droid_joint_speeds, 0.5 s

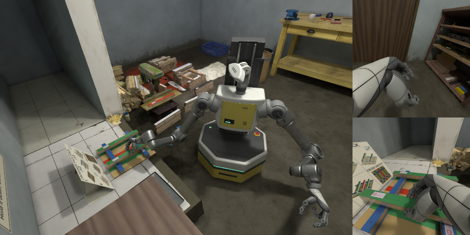R joints 1 26 31 107 -20 -92 103, 396 -740 87, 49 -34 -80, -56 -83 1, 26, tips 15 28 134, 27 70 135, 7 71 135, -11 47 60. L joints 8 47 -11 123 14 -68 104, 636 386 157, 58 -46 -67, -62 -79 0, 50, tips 13 -17 134, 25 -84 135, 7 -84 136, -11 -44 71. Torso joints 135. Base. Camera 1228 -62 1159, -75 -26 -61, -28 96 -5

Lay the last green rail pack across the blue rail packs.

[-0.01, -0.05, -0.02, -0.07, -0.07, 0.05, 0.05, 0.89, 0.000, 0.000, 0.000, 0.000, 0.000, 0.000, 0.000, 0.000, 0.000, 0.000, 0.000, 0.000, 0.00, 0.00, 0.00, 0.00, 0.00, 0.00, 0.00, 0.51, 0.000, 0.000, 0.000, 0.000, 0.000, 0.000, 0.000, 0.000, 0.000, 0.000, 0.000, 0.000, 0.000, 0.000, 0.000, 0.000]
